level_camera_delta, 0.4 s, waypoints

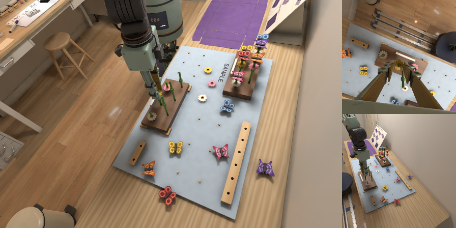R -145 566 482, 0 100 0, 16 0 99, 35. Base. Camera 1531, -13 83 54, 99 15 0

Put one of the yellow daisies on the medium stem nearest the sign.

R500511500500500500498 B500500500
